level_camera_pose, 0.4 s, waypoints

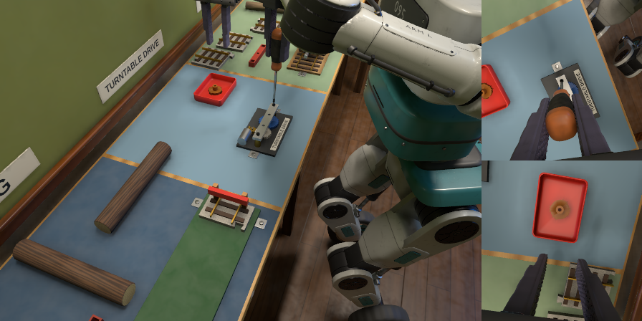R -74 526 958, 0 100 0, -93 0 37, 40. L 78 455 768, 0 100 0, 79 0 -61, 29. Base. Camera 1455, -1 73 68, 100 2 0
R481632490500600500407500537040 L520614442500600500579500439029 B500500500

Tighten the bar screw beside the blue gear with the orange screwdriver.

R481631490 L519614442500600500596500527000
